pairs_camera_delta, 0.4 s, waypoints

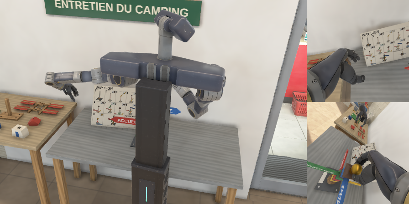R -53 -31 1824, -7 85 52, -93 -24 27, 26, tips 14 23 124, 24 65 125, 6 63 125, -10 43 56, -22 42 51. L -521 -34 1903, 40 80 46, 4 48 -88, 56, tips 15 -12 125, 24 -82 125, 6 -83 125, -10 -40 66, -21 -40 59. Base. Camera 1938, 3 -88 -48

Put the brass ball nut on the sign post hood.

R: position x=+2 y=+0 z=+0 rotation rx=-1.2 ry=+35.7 rz=+19.2 grip=-15 thumb thumb_x=+2 thumb_y=+9 thumb_z=-2 index index_x=-1 index_y=-5 index_z=-1 middle middle_x=+0 middle_y=-5 middle_z=-2 ring ring_x=+0 ring_y=+0 ring_z=+0 little little_x=+0 little_y=+0 little_z=+0 | L: position x=+0 y=+0 z=+0 grip=+1 thumb thumb_x=+0 thumb_y=+0 thumb_z=+0 index index_x=+0 index_y=-1 index_z=+0 middle middle_x=+0 middle_y=+0 middle_z=+0 ring ring_x=+0 ring_y=+0 ring_z=+0 little little_x=+0 little_y=+0 little_z=+0 | base forward=+0 left=+0 turn_left=+0.0
